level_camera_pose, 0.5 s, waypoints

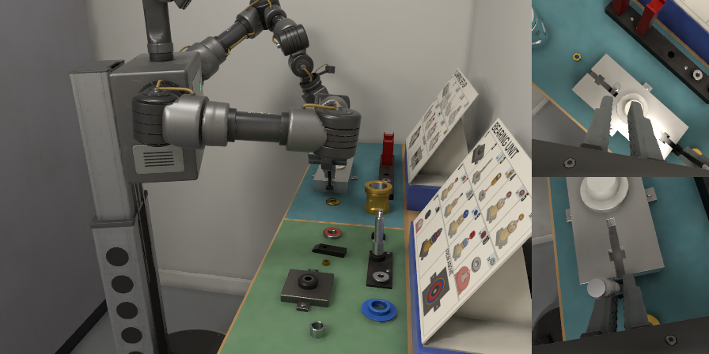R 177 534 1334, 13 84 52, 97 0 -25, 9. L 197 405 1513, 46 88 12, 26 0 -97, 19. Base. Camera 608, -1 37 93, 100 4 0
R544634584513584552597500475009 L549601628546588512526500403019 B500500500

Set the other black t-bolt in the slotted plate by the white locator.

R545634585513585552597500475000 B500500501
